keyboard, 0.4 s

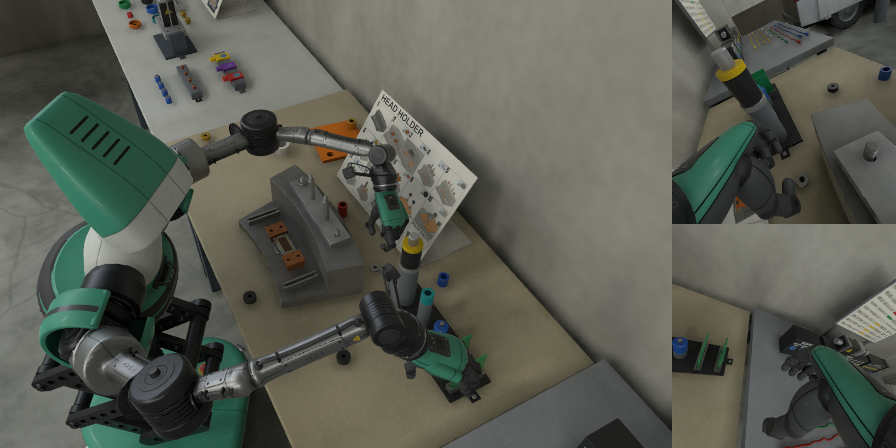R 166 867 448, 0 100 1, 100 0 0, 70, tips 15 4 125, 21 89 126, 4 89 125, -13 90 122, -28 92 108. L 98 1067 910, -23 97 -12, -47 -1 88, 22, tips 17 -21 107, 17 -73 108, 6 -44 74, -10 -40 66, -22 -39 59. Base. Camera 1168, 0 74 67, 100 1 0

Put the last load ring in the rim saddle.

L> a2 f43 s5 e1 x1
